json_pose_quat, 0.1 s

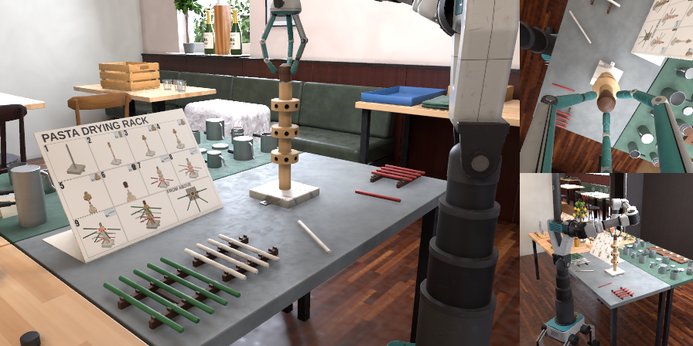R 468 -238 370, 0 0 -100, 86 -51 0, 44, tips 0 -28 199, 25 14 200, -24 14 199. Base. Camera 172 1029 470, 27 -92 -29, -96 -28 -1
{"arm": {"position": [0.468, -0.238, 0.370], "rotation": [0.000, -0.869, -0.495, -0.001], "gripper": 0.044, "thumb": [0.000, -0.028, 0.199], "index": [0.025, 0.014, 0.200], "middle": [-0.024, 0.014, 0.199]}, "base": [0.000, 0.000, 0.000]}

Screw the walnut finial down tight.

{"arm": {"rotation": [0.001, -0.667, -0.745, -0.001]}}
